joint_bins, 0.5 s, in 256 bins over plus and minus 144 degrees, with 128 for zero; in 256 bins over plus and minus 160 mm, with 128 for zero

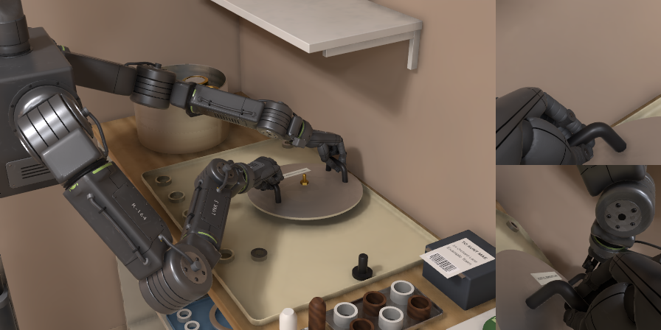R joints 25 36 -53 114 -11 -46 51, 537 -70 63, 53 14 -83, 76 35 55, 0, tips 14 36 102, 18 46 105, 5 38 101, -8 33 50, -18 33 46. L joints 67 -1 -80 44 22 -39 74, 716 -67 59, 27 -24 -93, -96 -1 -28, 0, tips 14 -36 103, 20 -43 105, 4 -36 100, -8 -34 52, -18 -33 47. Torso joints 792. Base. Camera -54 -1216 832, 37 79 -49, 90 -44 -3

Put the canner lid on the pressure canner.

135 127 126 138 137 118 122 0 128 128 128 128 128 128 128 127 128 128 129 126 128 129 126 130 142 131 154 128 111 133 0 128 128 128 128 129 128 128 128 128 128 128 126 128 127 126 129 128 128 128
